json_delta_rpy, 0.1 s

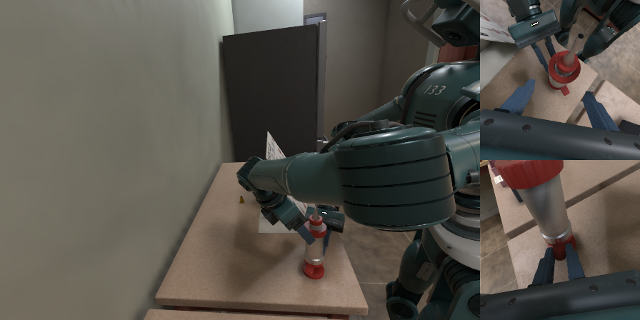R 342 142 44, 8 85 -52, 99 -10 0, 19. L 380 215 165, -37 -36 -85, -69 73 -1, 81. Base. Camera 276 705 555, 43 -83 -36, -90 -42 -10

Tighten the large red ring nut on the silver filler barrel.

{"right": {"grip": 0.00}, "left": {"position": {"x": -2.6, "y": -2.4, "z": -1.1}, "rotation": {"roll": -0.1, "pitch": 0.1, "yaw": -0.1}}}
